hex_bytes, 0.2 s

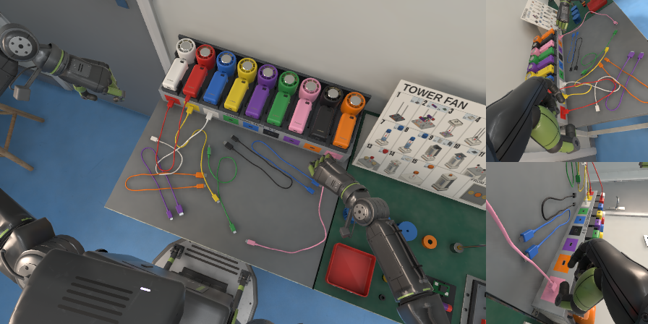R 256 887 286, 27 68 68, -93 0 36, 15, tips 17 26 107, 17 68 108, 7 44 73, -10 40 65, -22 39 59. L -348 729 410, 1 100 0, -100 1 7, 26, tips 16 -19 106, 16 -75 107, 6 -44 74, -10 -40 66, -21 -39 59. Base. Camera 951, 1 95 32, 100 -1 0

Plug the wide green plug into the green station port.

7FBA5170E79090A790D818008008008008008008007F980F80180280E8008008008077FC7FC800800800BB4800800800800800800800800800800800800800800800800800800
